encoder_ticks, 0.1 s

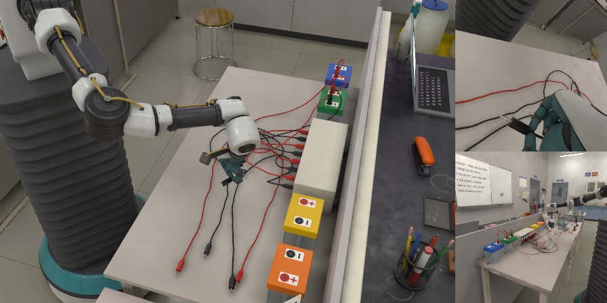R joints -6 72 81 99 -78 -104, 321 -572 122, 13 -22 -97, 5 97 -22, 0, tips 17 36 106, 19 53 107, 6 45 63, -10 43 56, -22 41 51. Torso joints 412. Base. Camera -132 -1309 1019, 37 64 -67, 86 -50 0
1979,2870,2966,3173,1160,860,0,17,36,106,19,53,107,6,45,63,-10,43,56,-22,41,51,412,0,0,2048

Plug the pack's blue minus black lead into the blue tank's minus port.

2017,2869,2972,3144,1199,977,0,18,41,104,19,49,105,6,45,63,-10,43,56,-21,41,51,412,0,0,2048
